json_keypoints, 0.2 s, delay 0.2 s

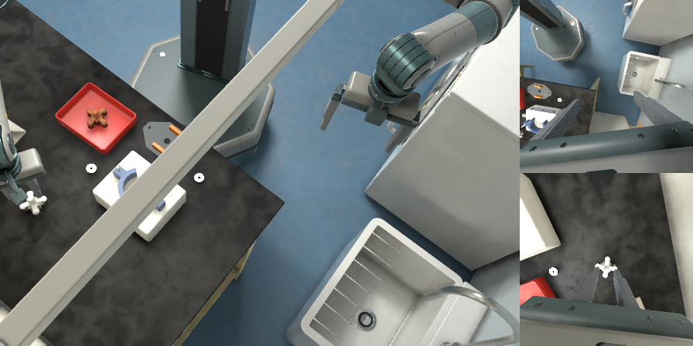R 785 -156 74, 0 0 -100, 68 -74 0, 34. L 503 488 335, 1 0 -100, 0 100 0, 128. Camera 1070 331 1282, -40 0 -92, -30 94 13
{"right": {"points": [785.6, -155.7, 194.0, 767.0, -136.4, 73.9, 803.4, -176.1, 74.0]}, "left": {"points": [502.5, 488.6, 455.4, 503.1, 562.5, 335.3, 503.2, 414.5, 335.4]}}

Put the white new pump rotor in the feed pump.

{"right": {"points": [784.5, -156.6, 165.3, 766.3, -136.8, 45.3, 803.1, -176.2, 45.3]}, "left": {"points": [502.8, 488.7, 455.2, 503.5, 562.5, 335.1, 503.5, 414.5, 335.3]}}
